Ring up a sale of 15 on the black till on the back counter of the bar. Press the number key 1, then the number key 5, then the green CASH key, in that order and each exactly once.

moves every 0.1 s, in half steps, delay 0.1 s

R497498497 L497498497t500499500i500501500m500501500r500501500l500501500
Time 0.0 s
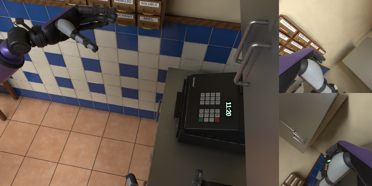C554 R515694309496505600600500504168t526482716i537682718m507683719r478684713l451681680e447746130 L459676454595508470469511406168t526518716i537318718m507317719r478316713l451319680e285750411

L504500499501500501500t500497501r500503500l500502501
L518504495507502504500t500487503i500508502m500506500r500505500l500503502
L537510491513504507500t500496501i500503501m500501500r500504500
L554518488517506511500t500494501i500504501r500505500l500504502
L572524486523508517500t500501499i500502500m500504500l500499500
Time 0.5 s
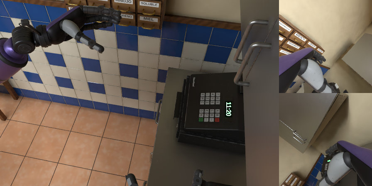C554 R515694309496505600600500504168t526482716i537682718m507683719r478684713l451681680e447746130 L465678453594514468466516407163t526510718i537323720m507320719r478321713l451323682e288748414

L585528482527508518500t500495501i500503501m500503500r500504500l500503502
L590530481529508519500t500487502i500506501m500505500r500503500
L592532480530508521500t500498499i500503499m500505500r500504500l500503502
L590530481530508521500t500501499i500500499m500505500r500504500l500501501
L589532480530506521500t500504498i500500499m500505500r500504500l500503501
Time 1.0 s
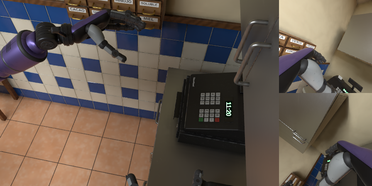C554 R515694309497505600600500503168t526482716i537682718m507683719r478684713l451681680e447746130 L492690448584541465451532419150t526504718i537329720m507327719r478328713l451327684e306735433

L590534479531506519500t500498500i500504500m500505500r500505500l500503502
L592534477531506519500t500497500i500504500m500505500r500504500
L592536477531506519500t500496500i500504500m500505500r500505500l500505503
L592534477530506518500t500496500i500503500m500505500r500504500
L590538476531506516500t500497500i500504500m500505500r500505500l501505503e615462502
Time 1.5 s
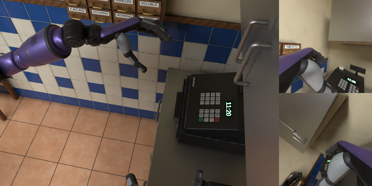C554 R515694309497505600600500503168t526482716i537682718m507683719r478684713l451681680e447746130 L517702444571565473437541435139t527500718i537335720m507335719r478336713l451333687e331724441

L590538476531506516500t500496500i500503500m500505500r500504500l501500500e616460495
L590540476531506516500i500504500m500505500r500505500l501503501
L591540474530508515500t500497500i500504500m500505500r500504500l499501501
L590544473531508516500t500497500i500504500m500505500r500505500l499504502
L589546474533506515500t500497500i500504500m500505500r500504500
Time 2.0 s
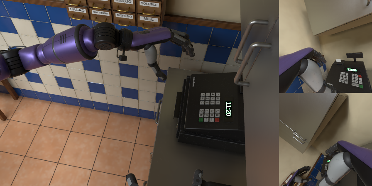C554 R515694308497505600600500503168t526482716i537682718m507683719r478684713l451681680e446746130 L539715439556582485424543452128t527495718i537340720m507342719r478342713l452339689e352714441

L587548473531506514500t500497500i500504500m500505500r500505500l500504501
L586550472531506514500t500496500i500504500m500504500r500504500l500503501
L577546475530506512500i500504500m500505500r500505500l500502500
L565540479526504508500t500497500i500504500m500504500l499500499
L544528487520502502500t500496500i500504500l499499499
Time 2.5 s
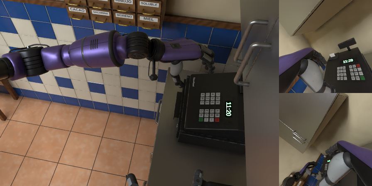C554 R515694308497505600600500503168t526482716i537682718m507683719r478684713l451681680e446746130 L563731435538593504412537472115t527490718i536347720m507351719r479350713l453352693e383701431

L525518488514500500500i500504500l498496498
L510506493508500497500t499496500i500504500l498494497
Lt500497500i500501500m500501500
L499498496t500490500i500504500m500503500
Lt500499500i500501500m499500500
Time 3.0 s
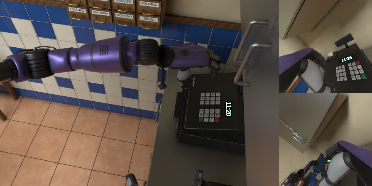C554 R515694309496505600600500504168t526482716i537682718m507683719r478684713l451681680e447746130 L567733434537593510411538475107t526485718i536351720m507352719r479350713l452348691e387700428

Lt500495500i500504500m500501500
Lt500504500i500499500m500499500
hold
L496496496
hold
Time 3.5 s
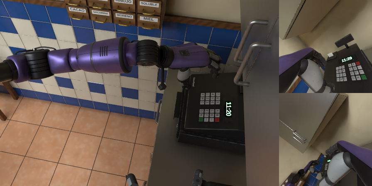C554 R515694309496505600600500504168t526482716i537682718m507683719r478684713l451681680e447746130 L567733434537592510411539475105t526484718i536353720m507353719r479350713l452347691e386701428

hold
hold
L497498497i500499500
Lt528488501i501482498m500492501r499499500
Lt575447489i504446487m500469503r498483500l498495499
